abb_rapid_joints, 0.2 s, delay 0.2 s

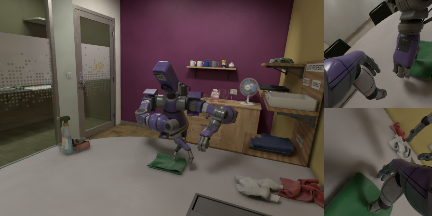R joints 114 -1 -80 60 79 -61 -30, 602 153 48, 19 -13 -97, 10 99 -11, 70, tips 15 4 124, 21 89 126, 4 89 125, -13 90 121. L joints 113 61 -64 90 90 -63 -9, 619 272 154, 7 -5 -100, -82 57 -9, 46, tips 15 -16 124, 21 -78 125, 4 -77 126, -13 -78 121. Torso joints 279. Base. Camera 1693 223 617, -96 -18 -22, -19 98 4
T_ROB_R: MoveAbsJ [114.5,-0.7,-79.6,60.3,79.4,-61.3,-30.3], vmax, fine, tool0;
T_ROB_R: g_MoveTo 69.8;
T_ROB_R: Set_thumb [14.9,4.3,124.2];
T_ROB_R: Set_index [21.2,89.0,125.7];
T_ROB_R: Set_middle [3.9,89.3,125.3];
T_ROB_R: Set_ring [-12.7,90.0,121.5];
T_ROB_L: MoveAbsJ [112.8,60.8,-64.1,89.5,89.8,-63.0,-9.3], vmax, fine, tool0;
T_ROB_L: g_MoveTo 46.2;
T_ROB_L: Set_thumb [14.6,-16.3,124.4];
T_ROB_L: Set_index [21.3,-77.6,125.1];
T_ROB_L: Set_middle [4.2,-77.3,125.6];
T_ROB_L: Set_ring [-12.6,-78.0,121.2];
Set_torso [279.1];
Set_base [0.0,0.0,0.0];

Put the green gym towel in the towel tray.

T_ROB_R: MoveAbsJ [113.8,-1.8,-81.1,58.5,79.1,-60.2,-30.9], vmax, fine, tool0;
T_ROB_R: Set_thumb [14.9,4.0,124.2];
T_ROB_R: Set_index [21.1,88.9,125.6];
T_ROB_R: Set_middle [3.9,89.0,125.3];
T_ROB_R: Set_ring [-12.6,90.2,121.5];
T_ROB_L: MoveAbsJ [112.9,60.8,-64.1,89.6,89.8,-63.1,-9.2], vmax, fine, tool0;
T_ROB_L: g_MoveTo 46.5;
T_ROB_L: Set_thumb [14.8,-16.7,124.4];
T_ROB_L: Set_index [21.2,-77.0,125.1];
T_ROB_L: Set_middle [4.2,-76.8,125.6];
T_ROB_L: Set_ring [-12.6,-77.4,121.2];
